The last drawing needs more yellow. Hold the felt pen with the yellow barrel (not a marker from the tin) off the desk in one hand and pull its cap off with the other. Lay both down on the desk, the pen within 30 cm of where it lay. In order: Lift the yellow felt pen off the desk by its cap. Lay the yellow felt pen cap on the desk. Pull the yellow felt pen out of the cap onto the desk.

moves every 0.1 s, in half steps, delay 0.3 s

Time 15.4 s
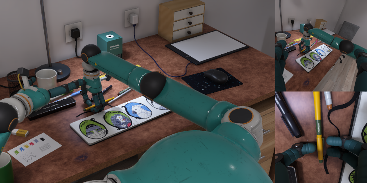C532 R466738612497600503564504423011t500486630i512514631m488514631e521682558 L452655515537516592591476468126t500575645i512426647m488426647e405704422

Rt500500499i500498499m500499500
Rt500503497i500497498m500497498
Rt500505497
hold
R500502500
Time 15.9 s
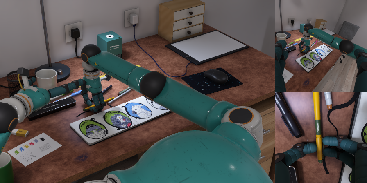C532 R466738612497600503564504423008t500485630i512511631m488511630e521682558 L452655515537516592591476468126t500575645i512426647m488426647e405704422

hold
hold
R499494498500498503500e519524518 Lt500497500i500503500m500503500
R504486495498494507500t500507497i500495498m500495498e545554539 Lt500489500i500511500m500511500
R511482494497490512500t500511494i500491495m500492496e560564545 Lt500488500i500512500m500512500
R511482491496486518500t500513492i500489494m500490495 Lt500490500i500511500m500511500
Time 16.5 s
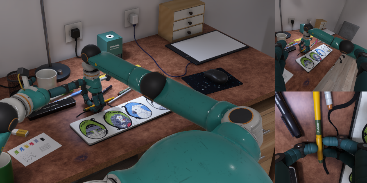C532 R466737611497600503564504423007t500486629i512511630m488511630e523684559 L452655514537516592591476468126t500574646i512427647m488427647e405704422

R510476487497480522500 Lt500492500i500511500m500511500
R512476483498476527500t500514491i500489494m500489494 Lt500494500i500511500m500511500
R514474482499474528500m500490495 L501502502497500500500t500494500i500511500m500511500
R514474479500474526500 L501502504t500494499i500511499m500511499
R515472473501474524500 L501502504496500501500t500493499i500511495m500511495
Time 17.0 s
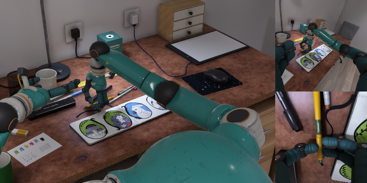C532 R468732609479598500573515434005t500487630i512509630m488509629e539700569 L452655515537516592591476468096t500559646i512445647m488445647e405704422

R515472471504472525500 L501502504494500499500t500492499i500512490m500512490
R517474469506472524500 L500502507492502499500t500492499i500513485m500513485
R517474467507472522500 L501504512489502499500t500491496i500511488m500511488
R516474462509470521500e550518509 L502508516484502499500t500491492i500510493m500510493
R517474459512470519500 L506510521480502500500t500490489i500510498m500510498
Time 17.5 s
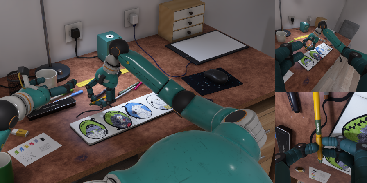C532 R472725602460591496581533452005t500487630i512509630m488509629e552710572 L452656516537520591591474468070t500549645i512462640m488462640e404701422

R518476458513470517500 L505514529473504498500t500488488i500505500m500505500
R517478457514470515500 L505518536468504497500t500490492i500505500m500505500
R515480458513472513500 L507522542465502497500t500492496
R515482461514474512500 L508524547465502497500t500494499
R515484463515476509500 L508528552464502495500t500495500
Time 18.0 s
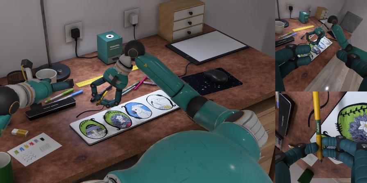C532 R476718591446584492583552480005t500487630i512509630m488509629e564715574 L453659521540536584590467471040t500533632i512476631m488476631e402687426

R513486467513478507500 L510532558464500495500t500495500
R513488467514478505500 L514538567464498495500t500495499i500502499m500502499
R513490467514478505500 L518542572464498495500t500500499i500501500m500501500
R511490469514480505500 L519548581465496494500t500499499i500502499m500502499
R510492470514480505500 L522552587467492493500t500500501i500499500m500499500
